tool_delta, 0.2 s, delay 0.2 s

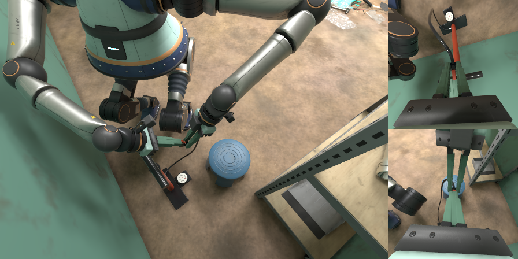R -75 565 243, 67 70 25, 35 -1 -94, 0. L -42 589 253, -47 87 -18, 35 -1 -94, 13. Camera 1117, -3 89 46, 100 3 0

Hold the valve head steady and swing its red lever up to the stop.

R514500511500501500500 L499500501500500500488
